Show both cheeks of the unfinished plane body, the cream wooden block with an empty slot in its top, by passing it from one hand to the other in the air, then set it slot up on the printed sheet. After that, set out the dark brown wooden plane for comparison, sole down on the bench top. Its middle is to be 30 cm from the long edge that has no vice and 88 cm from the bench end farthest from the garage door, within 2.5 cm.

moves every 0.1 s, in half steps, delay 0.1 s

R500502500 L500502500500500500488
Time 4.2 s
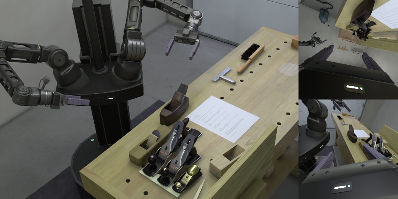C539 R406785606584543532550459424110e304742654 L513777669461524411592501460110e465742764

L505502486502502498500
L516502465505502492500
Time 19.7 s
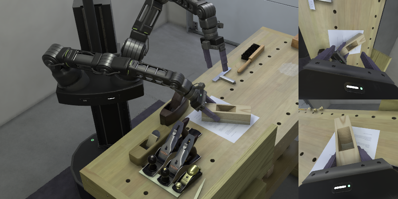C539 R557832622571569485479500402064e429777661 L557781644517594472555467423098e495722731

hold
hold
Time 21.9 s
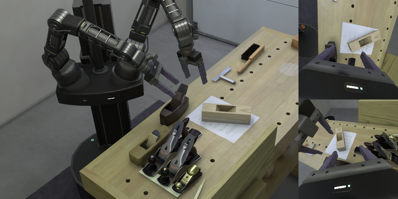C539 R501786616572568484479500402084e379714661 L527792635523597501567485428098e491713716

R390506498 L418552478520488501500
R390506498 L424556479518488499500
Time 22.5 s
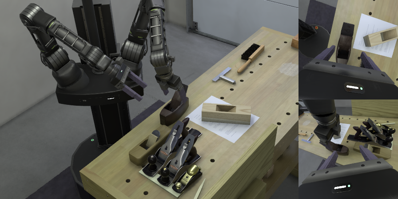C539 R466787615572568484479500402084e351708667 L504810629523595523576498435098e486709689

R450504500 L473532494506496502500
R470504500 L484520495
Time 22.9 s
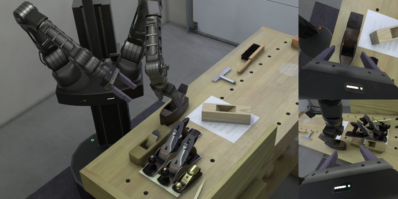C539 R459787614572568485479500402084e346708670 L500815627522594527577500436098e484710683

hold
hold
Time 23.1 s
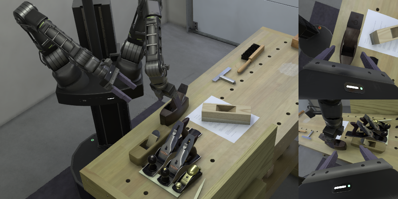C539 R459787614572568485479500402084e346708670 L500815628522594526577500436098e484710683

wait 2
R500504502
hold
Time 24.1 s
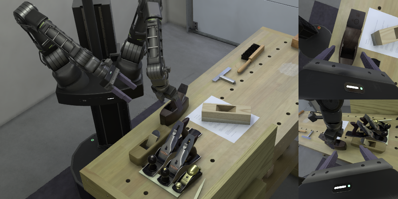C539 R459787614572568485479500402084e346708670 L502821629522594526577500436098e484710682

L511552515
L509538511500498500460
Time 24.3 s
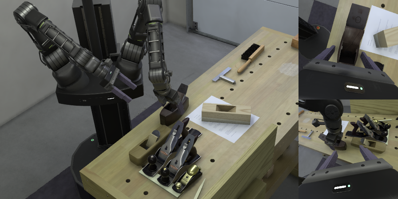C539 R459787614572568485479500402084e346708670 L504828631521594527577500436098e484711678

L505530510500498500460
L503522508498500500460
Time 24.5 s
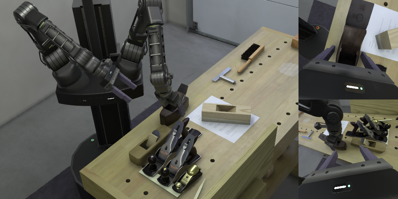C539 R459787614572568485479500402084e346708670 L504831632521594527578501437098e484711677

L502512506
hold
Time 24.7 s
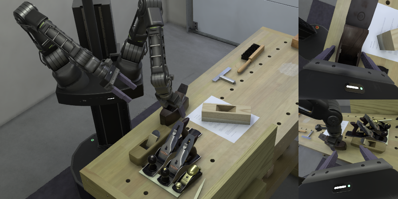C539 R459787614572568485479500402084e346708670 L505833633521594526578500437092e484711676

L498502500500500500460
L498500500500500498460
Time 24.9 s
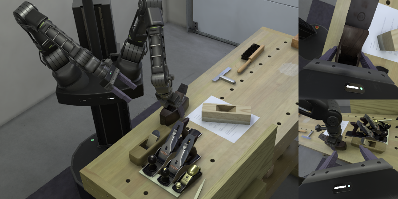C539 R459787614572568485479500402084e346708670 L505833633521594526578500437074e484712676

L498500502500500498460
L498500502500500500490
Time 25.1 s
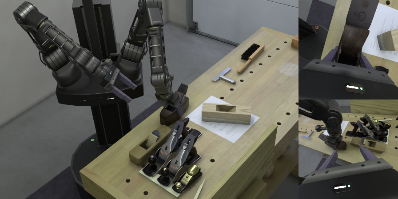C539 R459787614572568485479500402084e346708670 L505833633522594526577500437070e484712676

L498500502500500500490
L498500502500500500490
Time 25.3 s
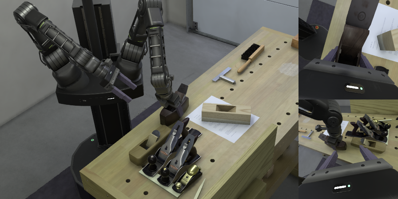C539 R459787614572568485479500402084e346708670 L505833633522594527577500437070e484712676

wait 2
L500480502
L502456502
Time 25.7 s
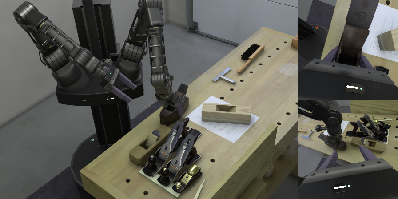C539 R459787614572568485479500402084e346708670 L505833633521594527577500437070e484711677

L510428503500504500500
L523408508500508498500
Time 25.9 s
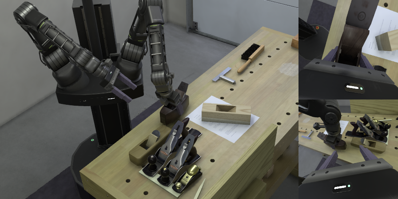C539 R459787614572568485479500402084e346708670 L505827633521594526577500436070e485710683

L543406515500512498500
L562418522502518500500
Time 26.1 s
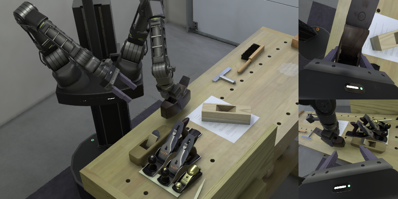C539 R459787614572568485479500402084e346708669 L509816634523594525575500433070e487710692

L578438526502522500500
L590456530502524498500
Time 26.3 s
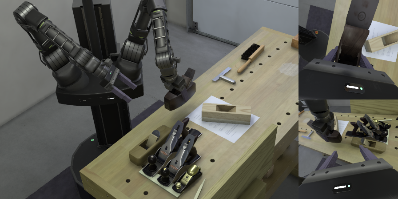C539 R459787614572568485479500402084e346708669 L517808637524594523569500428070e488710698

L597472533502526498500
L601486533500528498500
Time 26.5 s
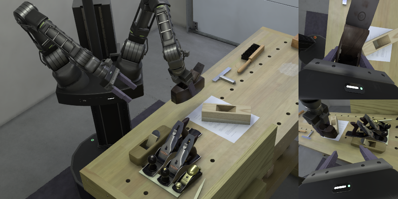C539 R459787614572568485479500402084e346708669 L527804640526594521562501421070e489711703

L601496533500528498500
L601500533500528496500
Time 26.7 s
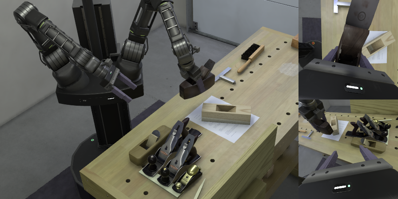C539 R459787614572568485479500402084e346708669 L536804643527594518555500416070e489711704

L600502531500528496500
L601502533500528498500e510504495
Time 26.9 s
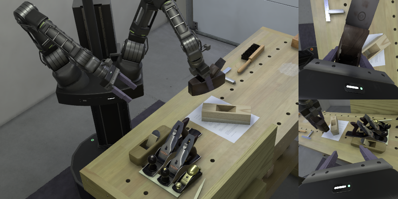C539 R459787614572568485479500402084e346708670 L548804646529594515545500411070e489711706

L600506531500528498500e511502483
L598512529500528496500e508500465
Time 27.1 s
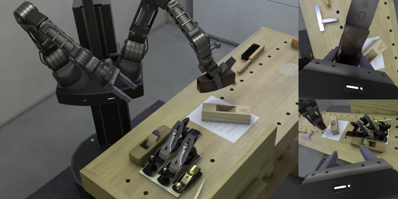C539 R459787614572568485479500402084e346708670 L559805650530595512535501406070e490711705

L596522529500528496500
L594528529500528496500
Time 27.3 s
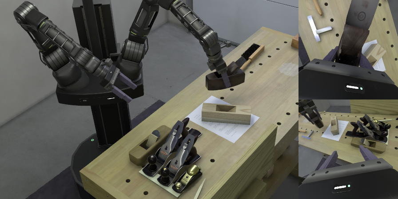C539 R459787615572568485479500402084e346708670 L573808654531595507522500402070e491711697

L594536527500526496500
L590546528500522494500
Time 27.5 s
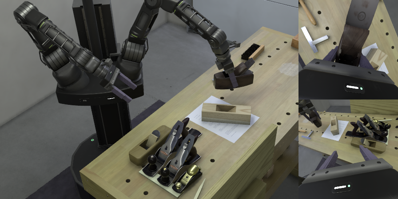C539 R459787615572568485479500402084e346708670 L583812657532595503510500401070e493713685

L582556526500520494500
L568562521500518496500
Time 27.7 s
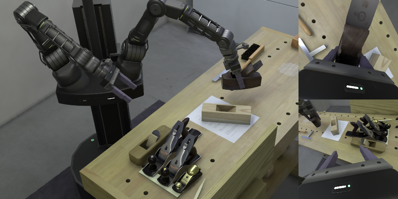C539 R459787614572568485479500402084e346708670 L592818660532595501502500400070e498718678

L543560515500510496500
L523552508500504496500
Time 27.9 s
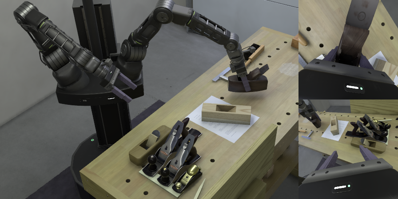C539 R459787614572568485479500402084e346708670 L599825662532595499495500400070e503723674

L508538503500502496500
L502526502
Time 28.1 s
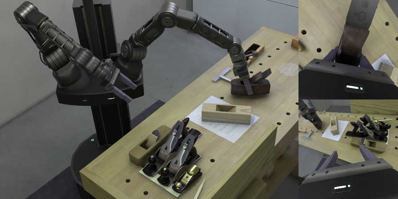C539 R459787614572568485479500402084e346708670 L601831663533594498494500400070e506725673

L498512500
hold
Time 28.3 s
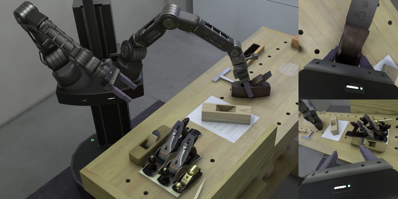C539 R459787614572568485479500402084e346708670 L601833663533594498494500400070e506726673

hold
L498504500500500500523
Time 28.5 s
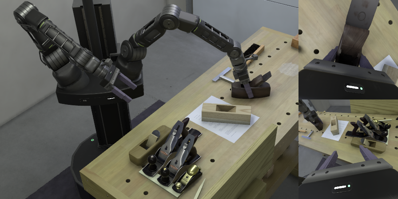C539 R459787614572568485479500402084e346708670 L601834663534594498494500400070e506726673

hold
hold
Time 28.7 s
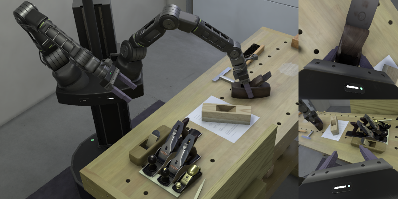C539 R459787615572568485479500402084e346708669 L601834663534594498494500400070e506726673

hold
L498500502
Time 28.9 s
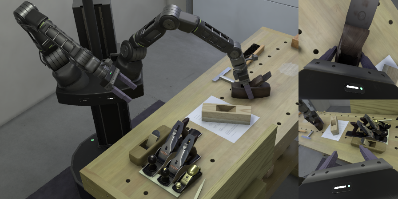C539 R459787614572568485479500402084e346708669 L601834663534594498494500400088e506726673

hold
L498498502
L492482501
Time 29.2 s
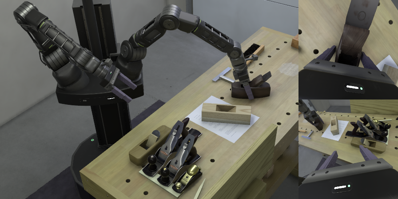C539 R459787614572568485479500402084e346708669 L601834663534594498494500400093e506726673

L484462501
L476442502
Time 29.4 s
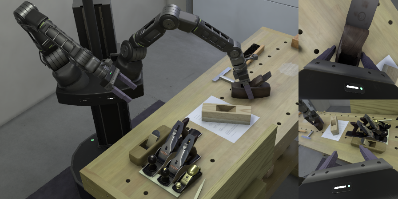C539 R459787614572568485479500402084e346708669 L601831663534594498494500400093e504724674

L470428502
L470422502
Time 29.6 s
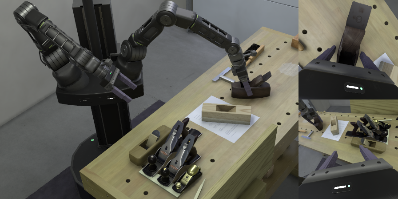C539 R459787614572568485479500402084e346708669 L599826663534594498494500400093e502721676

L470424504500500500500
L472432504
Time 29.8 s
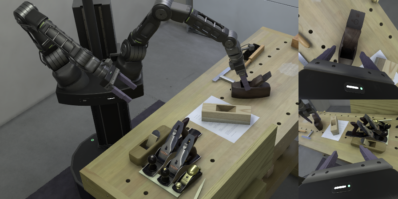C539 R459787614572568485479500402084e346708669 L595815663534594498494500400093e496715684

L476444504
L482458501
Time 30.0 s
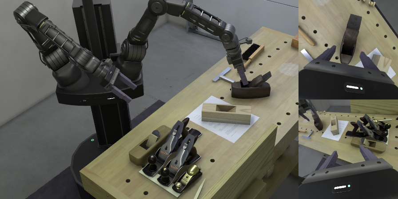C539 R459787615572568485479500402084e346708669 L592809663535594498494500400093e494713688

L488472501
L492486501
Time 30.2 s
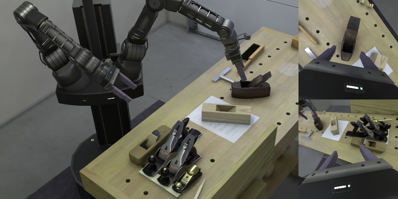C539 R459787615572568485479500402084e346708669 L591804664534594498494500400093e492712693

hold
hold
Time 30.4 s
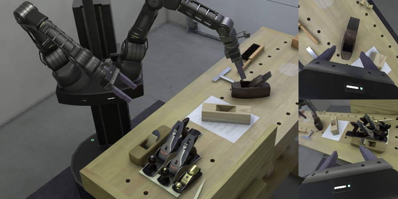C539 R459787615572568485479500402084e346708669 L590802664534594498494500400093e492712695

hold
hold
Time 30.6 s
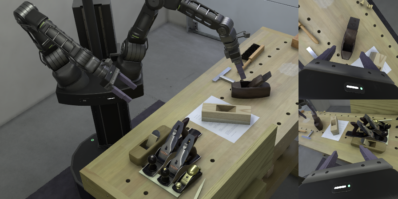C539 R459787615572568485479500402084e346708669 L590802664534594498494500400093e492712695

hold
hold
